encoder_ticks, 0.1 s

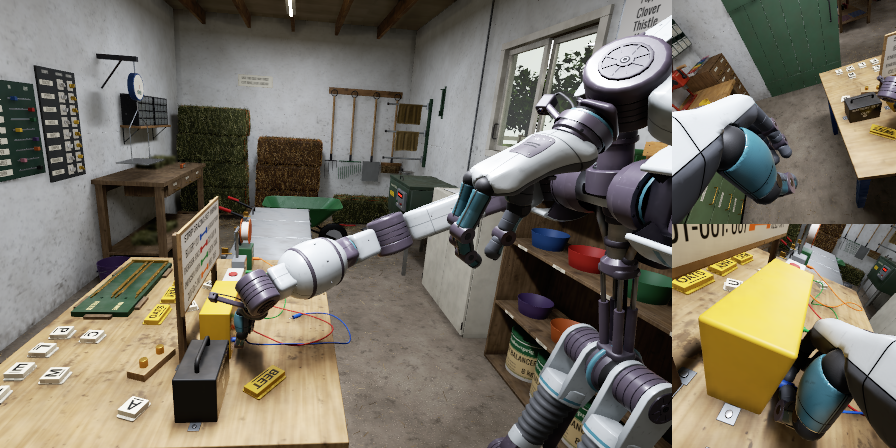R joints 74 15 -73 54 27 -98 134, 871 -186 33, 20 -2 -98, -4 -100 1, 0, tips 24 46 132, 27 71 135, 9 56 78. L joints 99 80 -58 141 79 -90 77, 475 290 488, 5 -18 -98, -96 -26 0, 23, tips 21 -36 153, 30 -80 155, 6 -80 154. Torso joints 545. Base. Camera 728 751 643, -11 -96 -26, -99 10 6
2893,2219,1222,2665,2359,928,3568,0,24,46,132,27,71,135,9,56,78,3176,2962,1391,3649,2943,1022,2925,23,21,-36,153,30,-80,155,6,-80,154,545,0,0,2048

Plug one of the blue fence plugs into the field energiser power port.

2893,2219,1222,2666,2359,929,3567,1,24,43,132,27,74,135,9,56,79,3176,2961,1391,3649,2943,1022,2925,24,22,-36,153,30,-80,155,6,-80,154,544,0,0,2048
